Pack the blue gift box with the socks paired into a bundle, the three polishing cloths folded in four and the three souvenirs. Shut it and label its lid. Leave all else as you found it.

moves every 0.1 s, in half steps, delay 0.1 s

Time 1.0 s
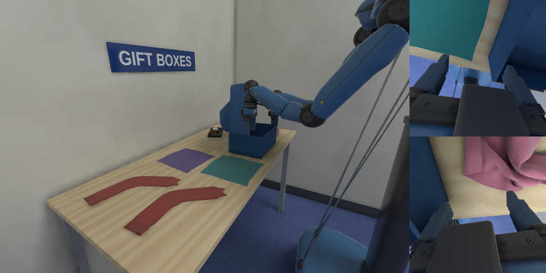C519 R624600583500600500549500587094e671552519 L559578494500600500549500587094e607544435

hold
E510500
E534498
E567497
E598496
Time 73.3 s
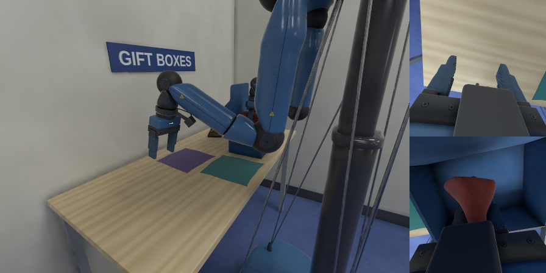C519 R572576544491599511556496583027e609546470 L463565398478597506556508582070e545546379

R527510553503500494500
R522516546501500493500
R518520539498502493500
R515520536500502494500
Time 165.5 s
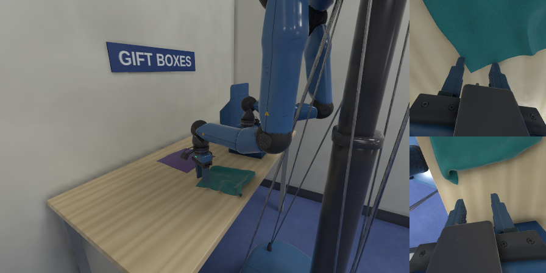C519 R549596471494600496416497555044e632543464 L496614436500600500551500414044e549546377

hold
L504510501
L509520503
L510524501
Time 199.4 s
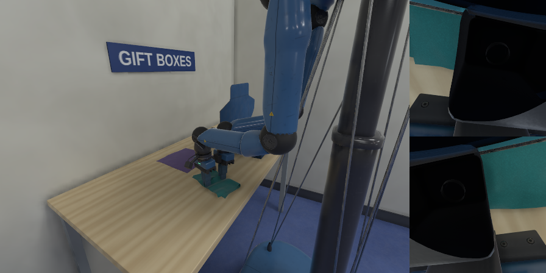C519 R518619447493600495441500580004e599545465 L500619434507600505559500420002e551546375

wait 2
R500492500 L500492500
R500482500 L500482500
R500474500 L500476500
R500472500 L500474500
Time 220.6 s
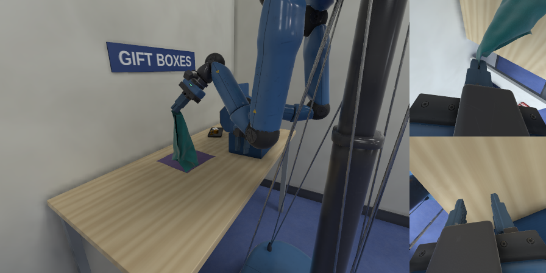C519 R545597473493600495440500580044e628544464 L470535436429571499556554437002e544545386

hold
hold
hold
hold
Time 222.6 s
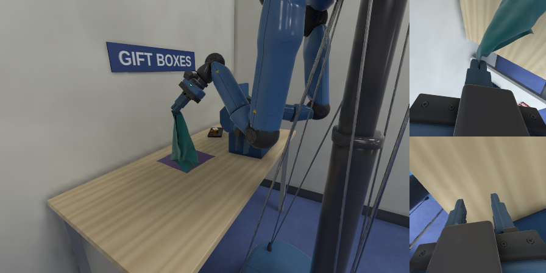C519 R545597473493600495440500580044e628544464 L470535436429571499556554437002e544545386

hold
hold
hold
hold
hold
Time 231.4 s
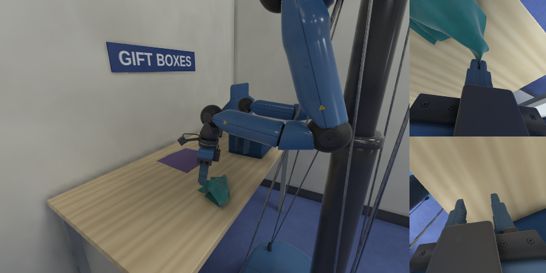C519 R545597473493600495440500580044e628544464 L497593396483598493489491401002e578540363

L502514477490492499500
hold
L500500500
hold
R499500499500498500500
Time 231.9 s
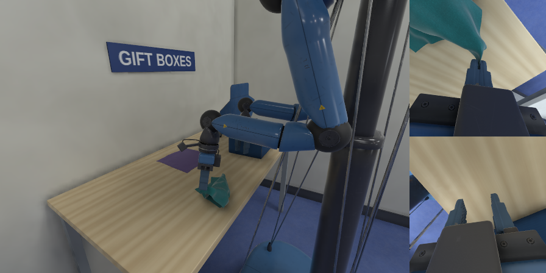C519 R545597473493600495440500580044e628544464 L497596391484598487494486401002e578540363

R486500489500486500500
R471500475500472500500
R462500470501466499500
R460500467501466499500
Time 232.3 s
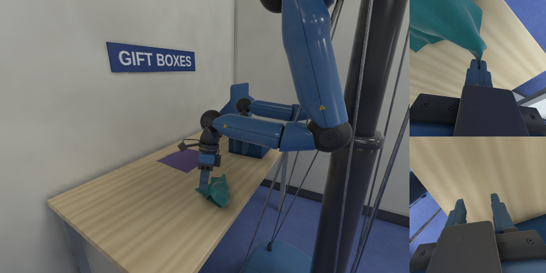C519 R542597470494600495432500573044e625545465 L497596392484598487494486401002e578540363

R458500466500466500500
R457502464500466500500
R455502463501466499500
R455500463501466499500
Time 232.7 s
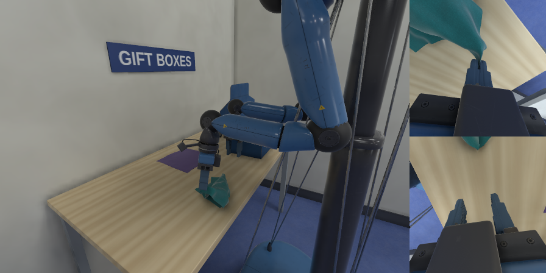C519 R533598463496600494415500553044e615546466 L497596392484598487494486401002e578540363

R454500462500466500500
R457502461500466500497
R458502463500466500500
R459502464501466501500
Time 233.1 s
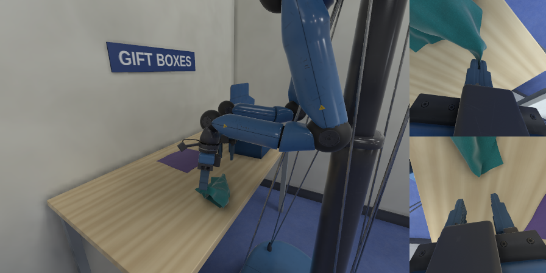C519 R523598454498600494404500529044e603545466 L497596392484598487494486401002e578540363

R461504463501466501500
R461508460500468500500
R458512457500470500500
R456514456500468500500
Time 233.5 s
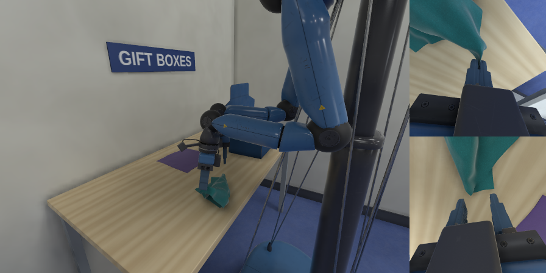C519 R515599447499600495400500507041e592544463 L497596392484598487494486401002e578540363

R456518456500468500500
R458522457500470500500
R459524459499468501500
R462524461499468501500
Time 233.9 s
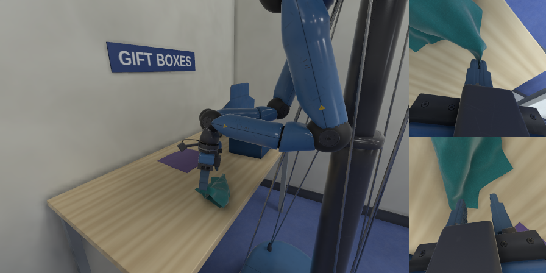C519 R505603437501600495402501482041e580540459 L497596392484598487494486401002e578540363

R469524465499468501500
R474524472499470501500
R483522481500470500500
R488518486500470500500
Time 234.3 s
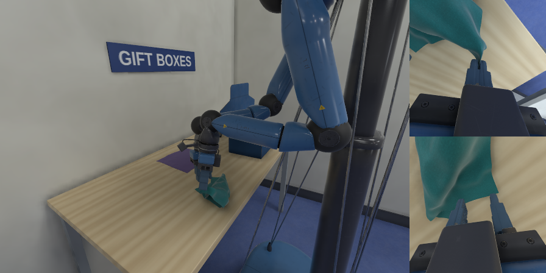C519 R497610429502600495410500457041e570536454 L497596392484598487494486401002e578540363

R494510494499482501500
hold
R501500501
R500500500500500500500
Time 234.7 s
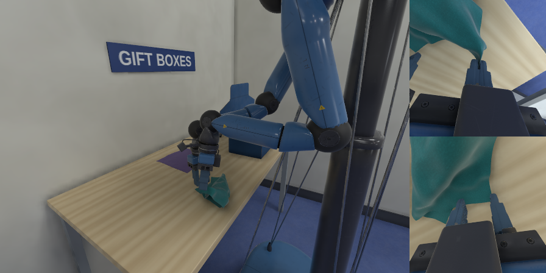C519 R495612427503600495417500444041e567534453 L497596392484598487494486401002e578540363

hold
hold
R501506501
R503514503
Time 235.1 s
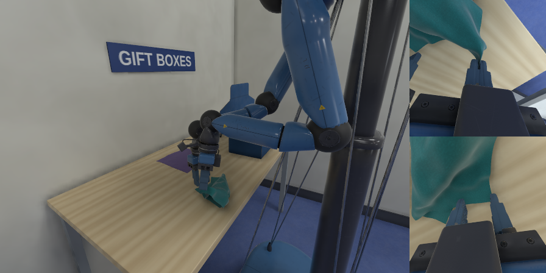C519 R495612427503600495417500444041e567534453 L497596392484598487494486401002e578540363

R504518501
R504518501
R501516501
R501516501
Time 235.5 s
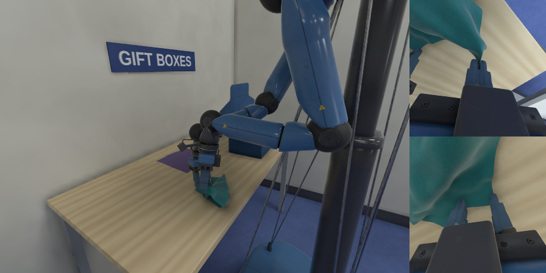C519 R496616427503600495417500444041e567534453 L497596392484598487494486401002e578540363

R500514500
R500510500
R500506500
R501506501
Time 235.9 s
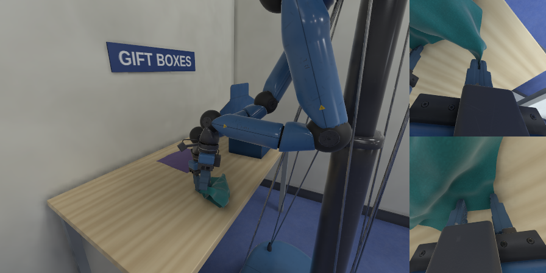C519 R496619428503600495417500444041e566533453 L497596392484598487494486401002e578540363

hold
hold
R501502501500500500490
R501502501500500500490
R501504501500500500490
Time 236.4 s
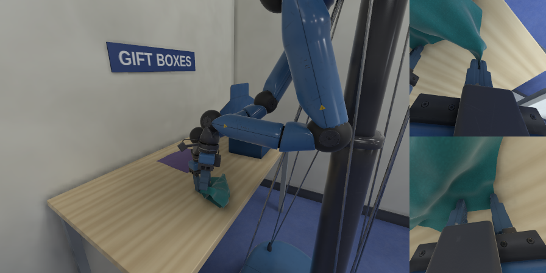C519 R496619428503600495417500444041e566533453 L497596392484598487494486401002e578540363

hold
hold
hold
R501502499500500500490
R501502499500500500490
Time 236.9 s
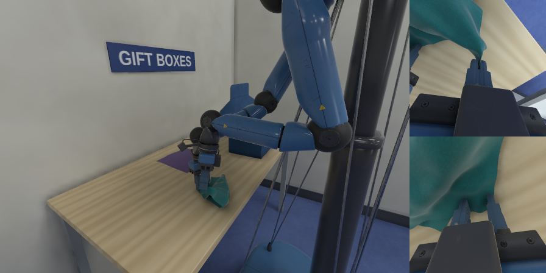C519 R496619428503600496417500444031e566533453 L497596392484598487494486401002e578540363

R501502501500500500490
R501502501
hold
hold
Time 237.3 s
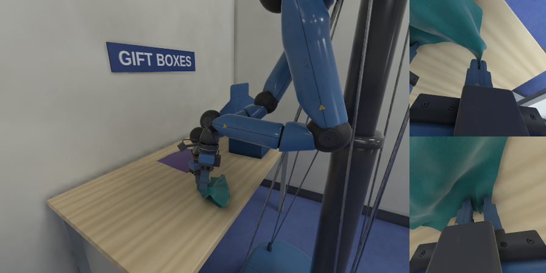C519 R496619428503600496417500444021e566533453 L497596392484598487494486401002e578540363

R501502499500500500491
hold
R501502501
R501502501
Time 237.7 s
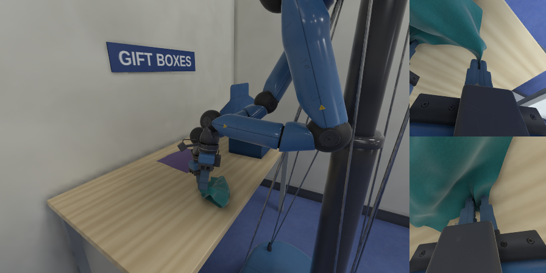C519 R496619427502600496417500444012e566533452 L497596392484598487494486401002e578540363

hold
R501502501499500499494
R501502501499500499494
R501502501500500500495
hold
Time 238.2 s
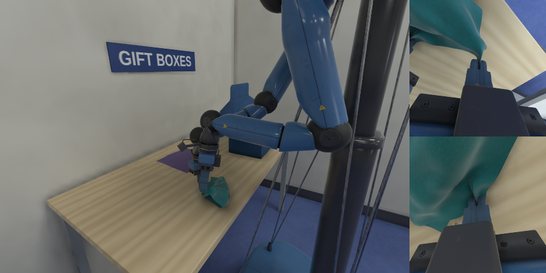C519 R496619428503600495417500444003e566533453 L497596392484598487494486401002e578540363

hold
hold
hold
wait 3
R500484508501514501500 L493494504501490501500
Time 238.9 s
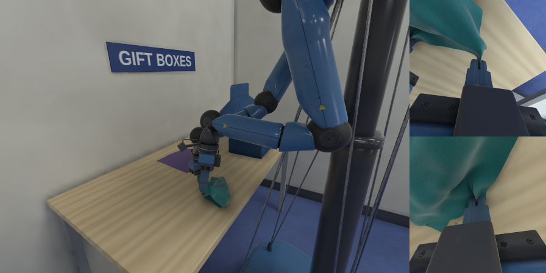C519 R496619428502600495417499444002e566533453 L497596392484598487494486401002e578540363

R499468516502528504500 L486490509504482504500
R496460518500532506500 L482488510506480506500
R495458520500532506500 L482486510506478506500
R495454523502532504500 L482484510506478506500
